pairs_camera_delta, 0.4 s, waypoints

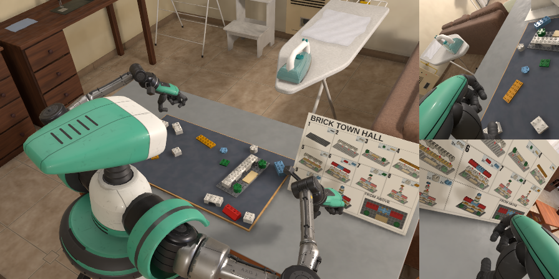R 368 236 1307, 8 76 64, 88 -36 32, 19, tips 17 23 106, 17 70 108, 6 43 74, -10 40 66, -21 39 60. L -146 -118 1630, 7 76 65, -93 28 -22, 26, tips 16 -19 107, 16 -75 107, 6 -43 74, -10 -40 66, -22 -38 59. Base. Camera 1148, -8 -76 -64

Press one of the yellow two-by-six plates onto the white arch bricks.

R: position x=+0 y=-1 z=+0 grip=+1 thumb thumb_x=+0 thumb_y=-1 thumb_z=+0 index index_x=+0 index_y=+1 index_z=+0 middle middle_x=+0 middle_y=+0 middle_z=+1 ring ring_x=+0 ring_y=+0 ring_z=+0 little little_x=+0 little_y=+0 little_z=+0 | L: position x=-69 y=+70 z=+114 rotation rx=+0.3 ry=+6.6 rz=+5.6 grip=+1 thumb thumb_x=+0 thumb_y=+0 thumb_z=+0 index index_x=+0 index_y=+0 index_z=+0 middle middle_x=+0 middle_y=+0 middle_z=+0 ring ring_x=+0 ring_y=+0 ring_z=+0 little little_x=+0 little_y=+0 little_z=+0 | base forward=+0 left=+0 turn_left=+0.0
